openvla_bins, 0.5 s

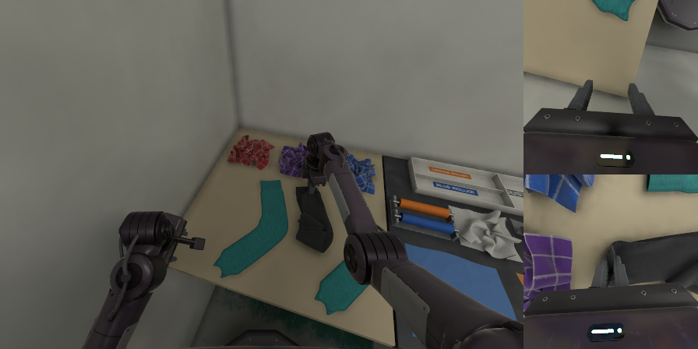R 183 55 817, 1 71 70, 12 69 -71, 9. L -229 193 596, -6 43 90, -27 86 -43, 58. Base. Head 0 49. Camera 1466, 0 -66 -75

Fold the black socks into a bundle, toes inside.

127 116 102 138 128 128 6 128 128 128 128 128 128 135 128 128 128 128 128
